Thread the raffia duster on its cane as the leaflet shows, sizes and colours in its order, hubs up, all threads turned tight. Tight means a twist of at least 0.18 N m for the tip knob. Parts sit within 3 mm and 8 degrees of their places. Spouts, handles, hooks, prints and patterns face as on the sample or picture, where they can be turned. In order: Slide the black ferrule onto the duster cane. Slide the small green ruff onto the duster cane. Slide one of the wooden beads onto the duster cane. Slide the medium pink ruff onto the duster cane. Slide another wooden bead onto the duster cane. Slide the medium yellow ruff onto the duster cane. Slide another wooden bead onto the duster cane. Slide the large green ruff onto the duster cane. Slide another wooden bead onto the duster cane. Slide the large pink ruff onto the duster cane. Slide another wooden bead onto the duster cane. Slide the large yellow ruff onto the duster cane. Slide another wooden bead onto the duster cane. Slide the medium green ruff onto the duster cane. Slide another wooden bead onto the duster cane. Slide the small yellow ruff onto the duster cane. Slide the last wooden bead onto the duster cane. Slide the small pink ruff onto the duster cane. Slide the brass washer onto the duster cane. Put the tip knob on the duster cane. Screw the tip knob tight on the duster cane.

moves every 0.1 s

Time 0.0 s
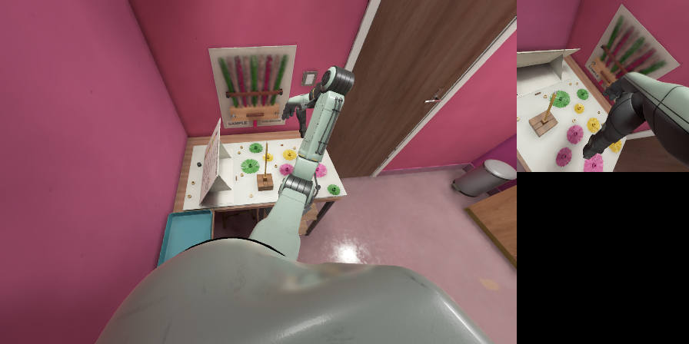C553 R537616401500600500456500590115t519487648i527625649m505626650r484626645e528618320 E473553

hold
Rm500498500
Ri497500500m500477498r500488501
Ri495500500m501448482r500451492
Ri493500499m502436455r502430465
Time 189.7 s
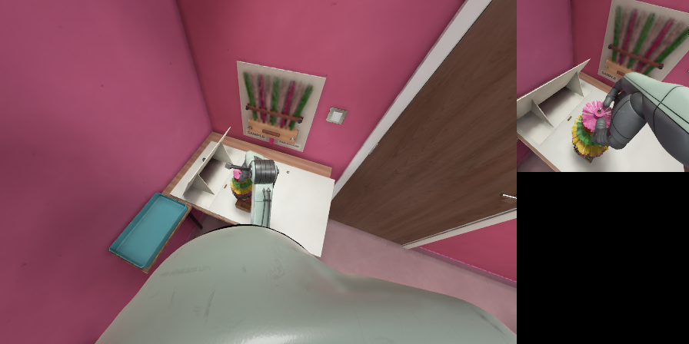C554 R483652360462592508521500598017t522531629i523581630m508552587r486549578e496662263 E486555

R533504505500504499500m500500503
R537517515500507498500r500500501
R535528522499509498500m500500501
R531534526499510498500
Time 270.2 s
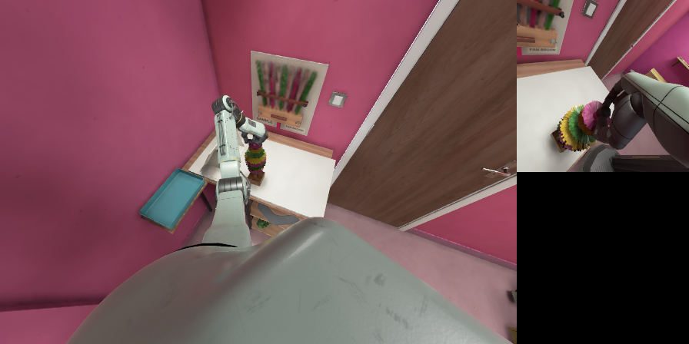C554 R495657407501600501600499501010t521536629i524575630m508554576r487552568e476626320 E451555

R499500499499509500500t502505498
Rt502504498i501494498
Rt502505498i501493498
Rt502506497i501493497
Ri501492497
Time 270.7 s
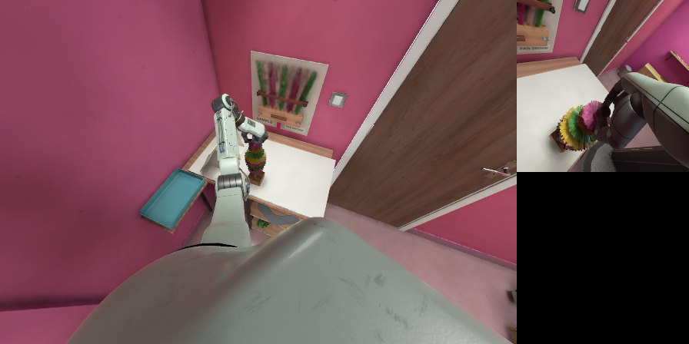C554 R495657407501600500600499497010t521535629i524575631m508554576r487552568e476623322 E451555

hold
R499500500t503506497
hold
hold
Rt501503499i501496499
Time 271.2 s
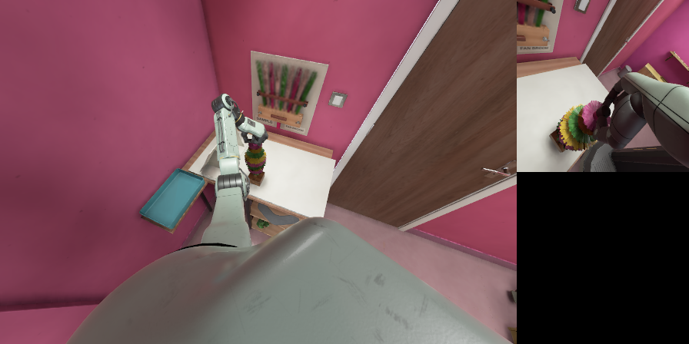C554 R495657407501600500600499498010t522535629i524575630m508554576r487552568e476623322 E451555

R499500500t499500500i500499500
Rt500499500i500501500
hold
Rt501499500i500501500
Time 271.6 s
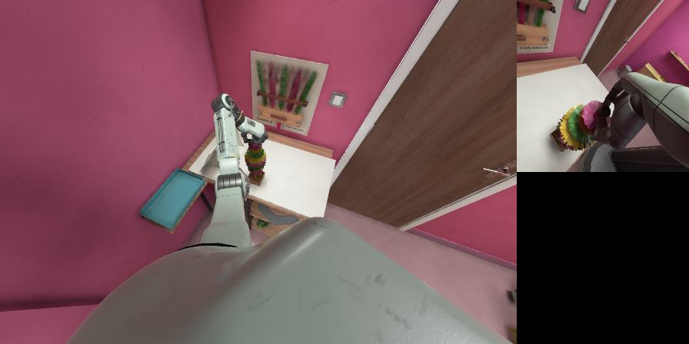C554 R495657407501600500600499497011t521534629i524576631m508554576r487552568e476623322 E451555

Rt501498500i500501500
Rt500494502i499505500m500500501r500500501
Rt501494500i499508500m500499506r500498505
Rt500497499i499505499m500500507r500497508
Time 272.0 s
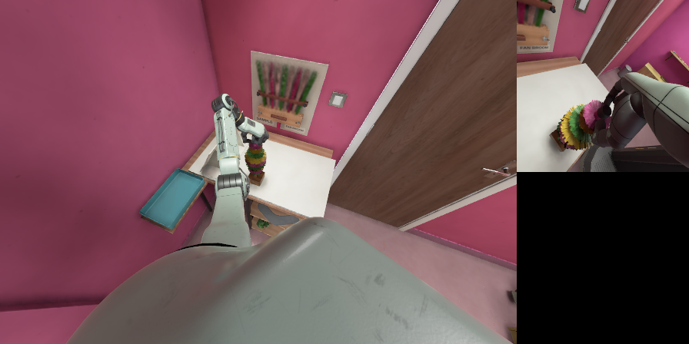C554 R495657407500600500600500497020t522528630i523583631m508553580r487550571e476623322 E451555

Rt501500499i500502500m500500507r500497508
R500500500500494500500m500500507r500499506
R500500500500483500500m500499506r500500504
R501500500500473500500
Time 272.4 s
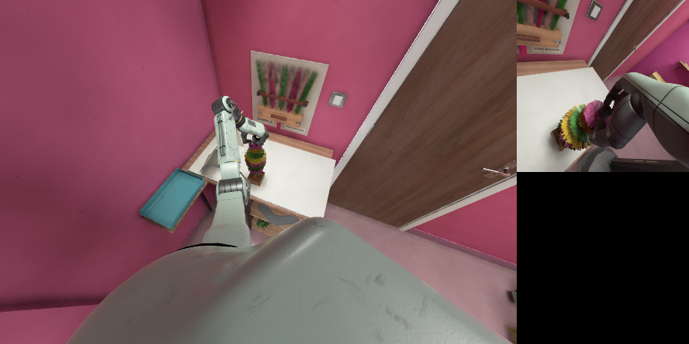C554 R495657407500600500600500509020t522529629i523583631m508553588r487549578e476626319 E451555

R501500500500466500500
R501500500500461500500m500500501
R501500501501459501500
R501500501501459501500
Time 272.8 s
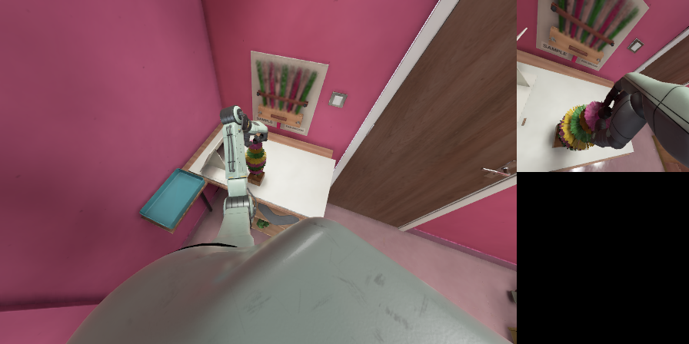C554 R495657408500600500573500568020t522529629i523583631m508552589r487549579e481638309 E451555

R501500501500459500500
R501500501500460500500
R500500501500460501500
R500501501500460501500
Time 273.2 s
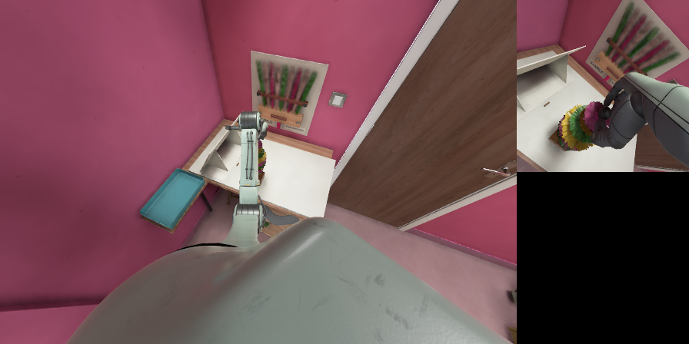C554 R495657408501600500519500598020t522529629i523583631m508552589r487549579e489642304 E451555

R500501501500460501500
R500500501500460502500
R500500501500460502500
R499500501500460501500
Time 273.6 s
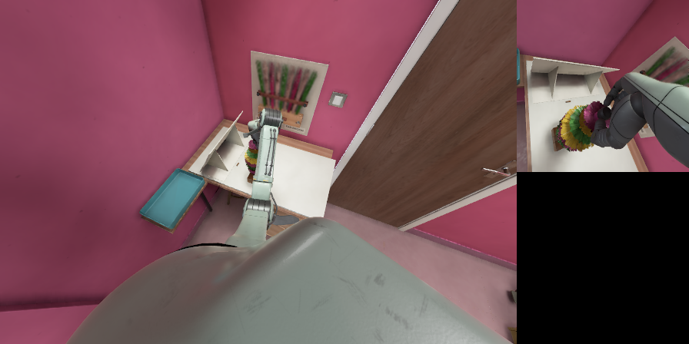C554 R495657409501600501459500591020t522529629i523583631m508552589r487549579e498639307 E451555

R499500501499460501500
R499500501499460501500
R499499500499462501500
R500499500499467501500
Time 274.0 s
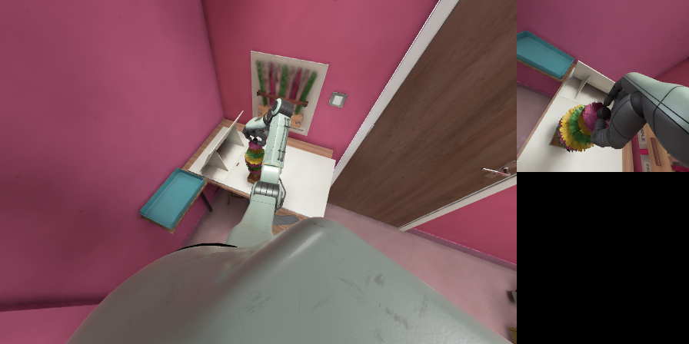C554 R495657409501600500415500553020t522529629i523583631m508552589r487549579e504628316 E451555

R500499500500475501500
R499499499500487501500
hold
hold
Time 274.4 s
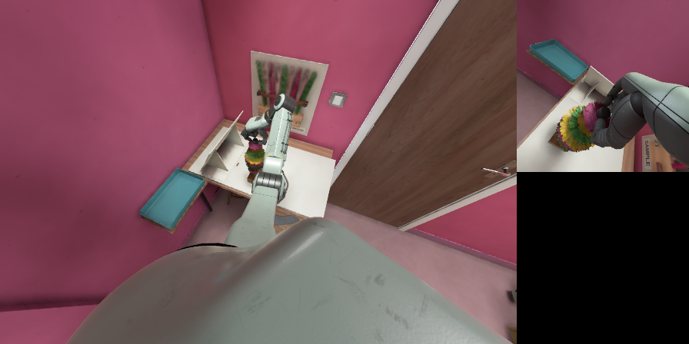C554 R495657409500600500407500537020t522529629i523583631m508552589r487549579e506622321 E451555

hold
hold
hold
hold
R501500500
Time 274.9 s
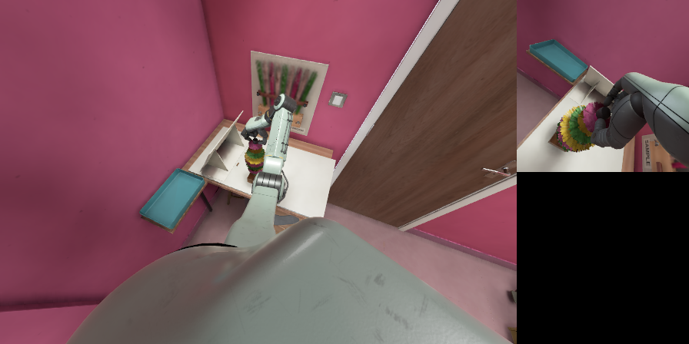C554 R495657409500600500407500537020t522529629i523583631m508552589r487549579e506622321 E451555

hold
hold
R500500499t500501500i500499500
R500499499t500504500i500496500
Rt500505500i501495500
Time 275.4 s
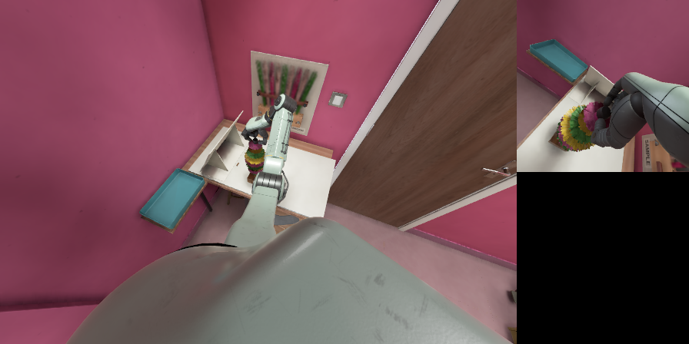C554 R495657409500600500407500537018t522530629i523582631m508552589r487549579e506622321 E451555

Ri501495500
R500501500i501495500
Rt500502500i500495500
R500501500t500500499i500497499
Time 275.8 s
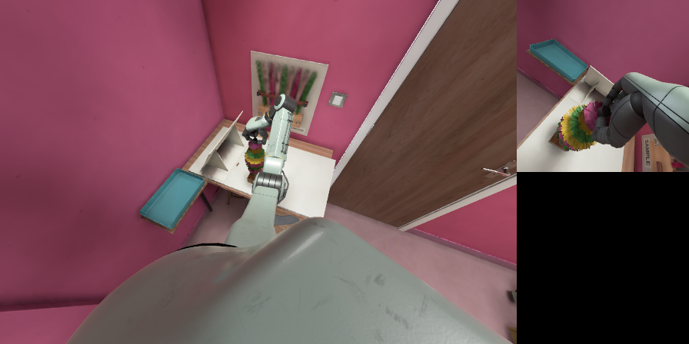C554 R495657409500600500407499537011t522534629i524576631m508552589r487549579e506622321 E451555

Rt501509496i502491495m500500497r500500498
Rt502517492i503484491m500499496r500500496
R500500500500501500500t502519492i503483491
R500500499500505500500t502520491i503481491m500500496r500500497
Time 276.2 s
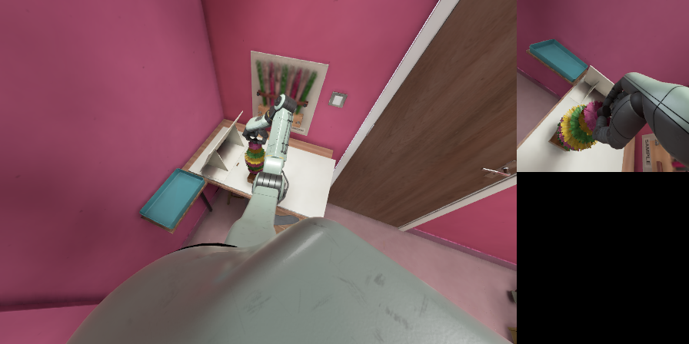C554 R495657409500600500407500538009t522535628i524575630m508551586r487549576e506622321 E451555

R500500499500511500500t502518492i503482492m500500496r500500497
R501500500500517500500t503515494i503485494m500500496r500500497
R501500500500520500500t503517492i503484492m500500496r500501497
R500500499500521500500t504519491i504482491m500500496r500501497
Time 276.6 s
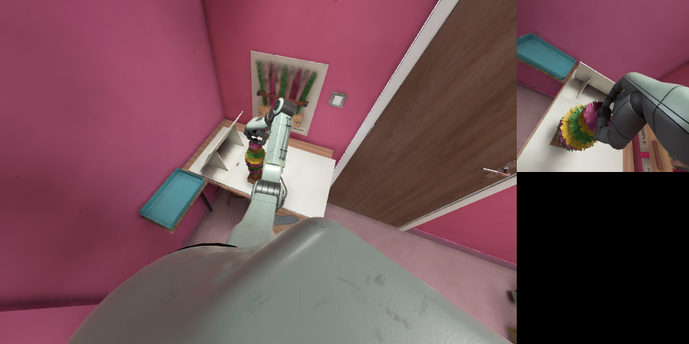C554 R495657409499600500419499558008t520536629i524574630m508552581r487549572e505628316 E451555

R500500500500522499500t504517492i503484492m500500496r500501497
R501500500500523499500t505519491i502482491m500501497r500501497
R501500499500522500500t505517492i500484492r500501497
R500500499500522500500t506519491i502482490m500502499
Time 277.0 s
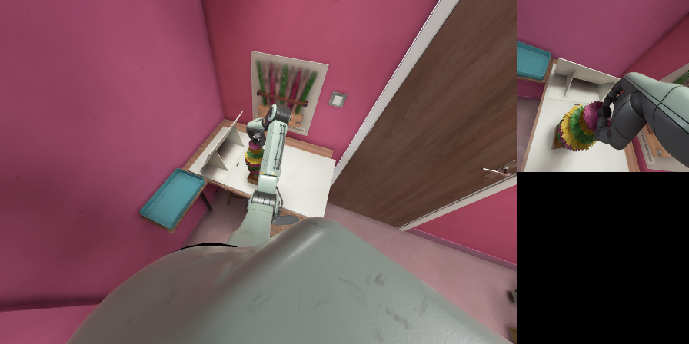C554 R496657408499600500443499582009t519536629i524574631m508553577r487551568e502636310 E451555

R500501500500522499500t506520490i504481489r499501499
R501500500500522499500m500501499
R501500500500521499500t507520490
R500500499499518499500
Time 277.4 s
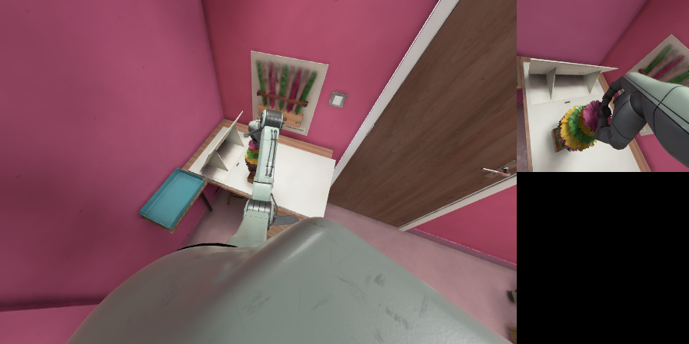C554 R496657408499600501472499596009t519536629i528574630m508554576r486552567e498640305 E451555

R500500499499515499500
hold
R499500499499503499500
hold
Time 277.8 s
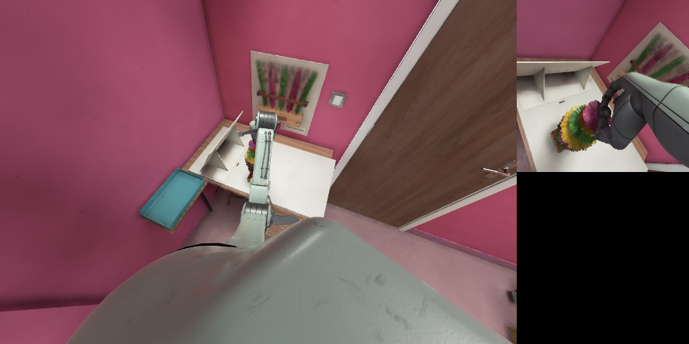C554 R496657408500600501485499599008t519536629i528574630m508554576r486552567e496641304 E451555

R500500500t509520490
hold
R500500499499505499500
R500500499499510500500
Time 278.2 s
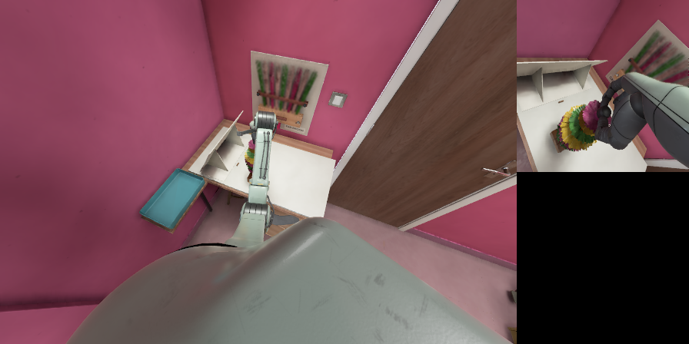C554 R496657408500600501488499599008t519536629i528574630m508554576r486552567e495642304 E451555

R500500499500513500500
R500500499500516499500t510520490
R499500499499515499500
R499500500499511499500
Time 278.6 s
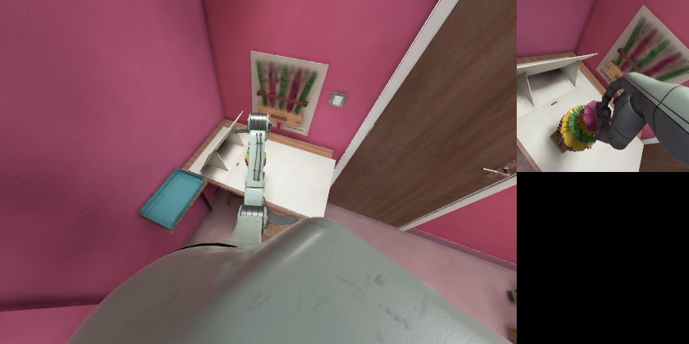C554 R496657408499600501510499600008t519536629i528574630m508554576r486552567e493643303 E451555

R500500500499507499500
Rt511520489
hold
hold
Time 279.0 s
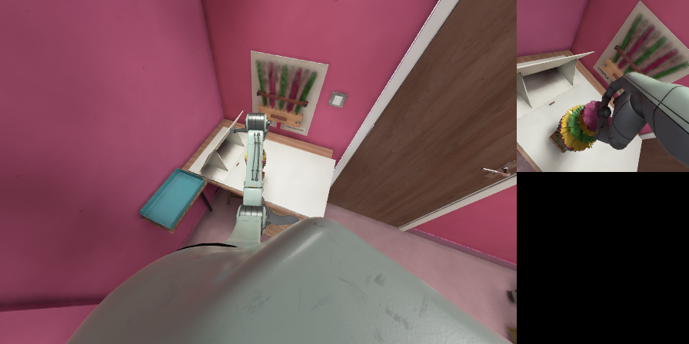C554 R496657408500600501513499599008t519536629i529574630m508554576r486552567e492643303 E451555

R499500500499505500500
R499500500499510500500t511520489i499481489
R499500499499514499500
R499500499499516499500
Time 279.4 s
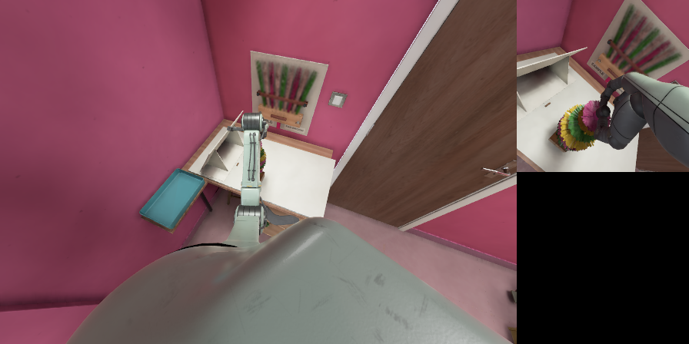C554 R496657408500600501524499597008t520536629i531574630m508554576r486552567e490643303 E451555

R499500500499515500500t512521489i497480488
R499501500499512500500
R499500500499508499500
Ri501481490
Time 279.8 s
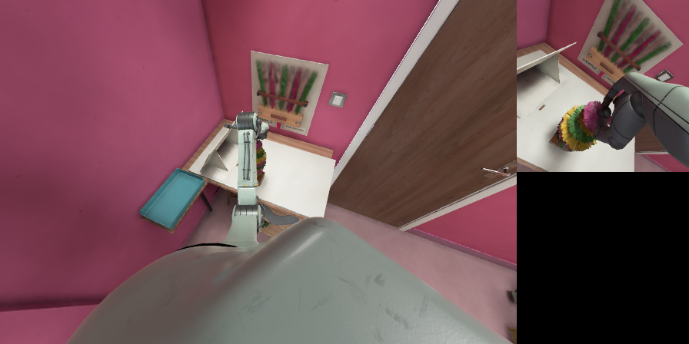C554 R496657408500600501539499592009t521536629i525574631m508554576r486552567e488643303 E451555

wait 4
R499500499
hold
hold
Rt508516493i501485493
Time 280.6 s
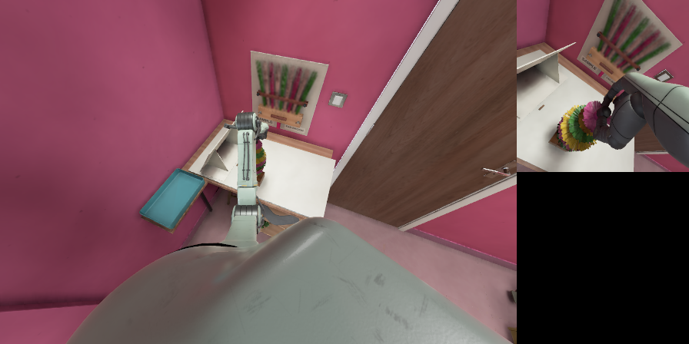C554 R496657408500600501539499592009t522536629i526574631m508554576r486552567e488643303 E451555

Rt503506498i500495498
Rt500499500i500500501
Ri500501500
Rt501499500
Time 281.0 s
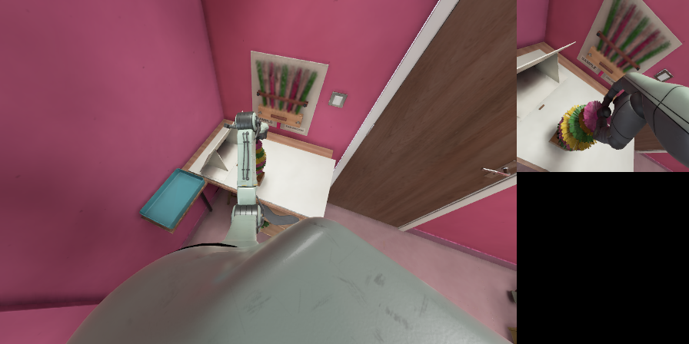C554 R496657408500600501540499592011t521535629i526575631m508554576r486552567e488642303 E451555

Rt501499499i500501499
Rt501497500i500503500
Rt501493500i499508500m500499504r500499503
Rt500490500i498511500m500499507r500499506
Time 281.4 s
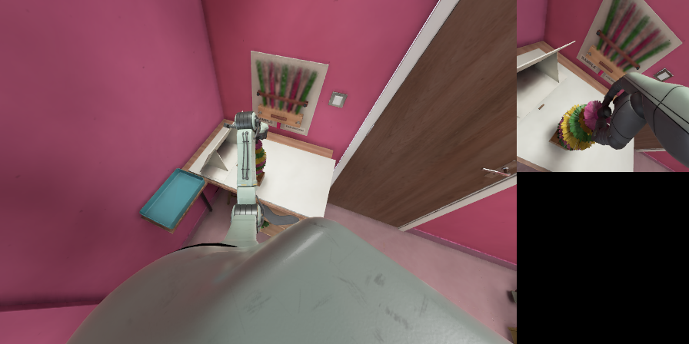C554 R496657408500600500541500591016t522531629i525580631m508554576r486551568e488642304 E451555

Rt499491501i497509500m500500507r501499506
Rt500497500m500500507r501499507
Rm500500507r500499506
Rt500501499r500498505
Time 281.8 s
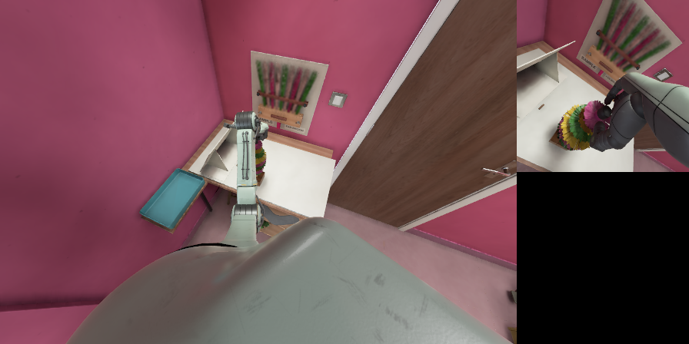C554 R496657408500600500541500591028t522524629i522588631m508553586r487549577e488642304 E451555

Rr500499503
Rm500500501
Ri500500499
R500498500501500500500
R500492499504500500500
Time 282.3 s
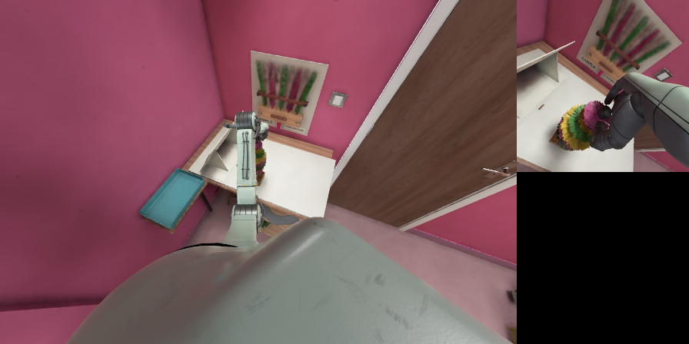C554 R496656408500600501541499591027t522524629i522588630m508553589r487548580e488642303 E451555

R500485498507500501500
R500480491511500501500
R501480481514501501500
R502484470516501501500
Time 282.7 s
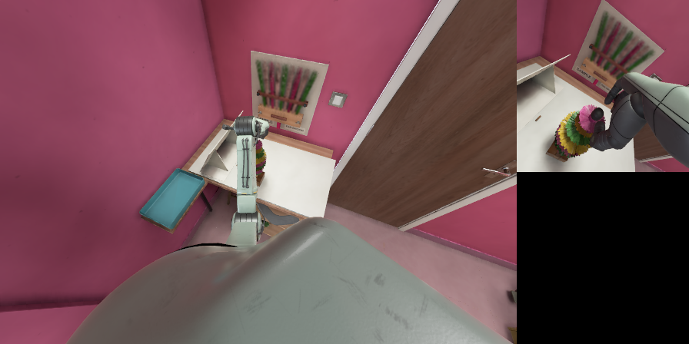C554 R496649404499599516541485590027t522524629i522588630m508553589r487548580e488647296 E451555

R502488464516500501500
R501492468513499500500
R501494477510499500500
R501498489
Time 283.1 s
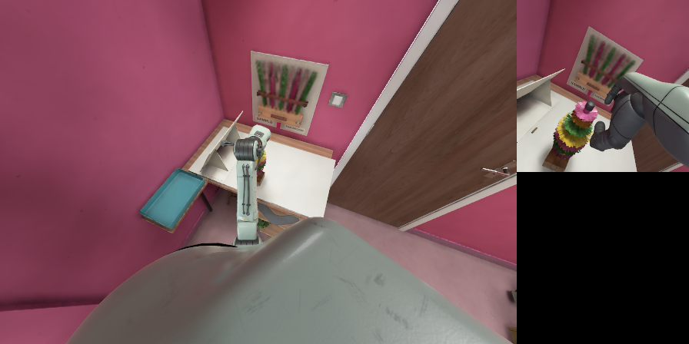C554 R496644392499593537541467585027t522524629i522588630m508553589r487548580e488657278 E451555

R500501497501500500500
hold
hold
hold
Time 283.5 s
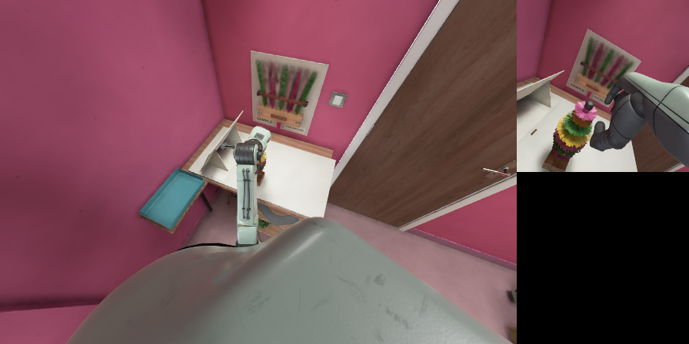C554 R496644391499593538541466585027t522524629i522588630m508553589r487548580e488657276 E451555

hold
hold
hold
hold
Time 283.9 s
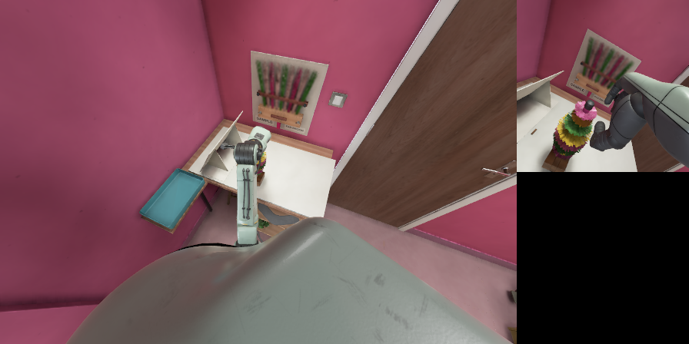C554 R496644391499593538541466585027t522524629i522588630m508553589r487548580e488657276 E451555

hold
R500499500
hold
R500500500
hold
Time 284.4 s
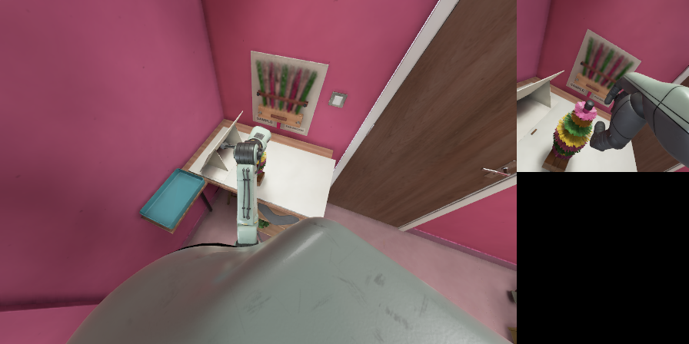C554 R496644391499593538541466585027t522524629i522588630m508553589r487548580e488657277 E451555

hold
hold
hold
hold
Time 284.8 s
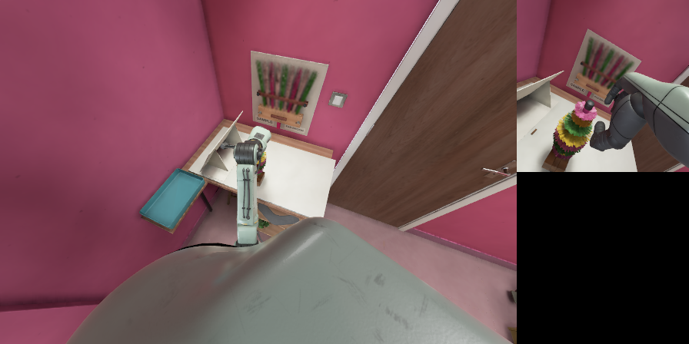C554 R496644391499593538541466585027t522524629i522588630m508553589r487548580e488657276 E451555

done
